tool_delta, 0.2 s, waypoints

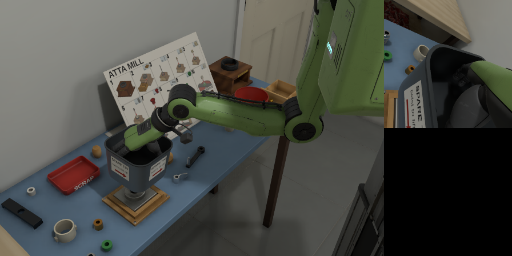R -123 704 773, -5 97 22, -98 0 -20, 96, tips 20 -12 123, 22 122 115, 4 122 121, -10 40 66. Base. Camera 861, 1 61 79, 100 -2 0

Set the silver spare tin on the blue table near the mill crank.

R510451490500500500500t501480490i502509494m497512494r500500500 B500500500
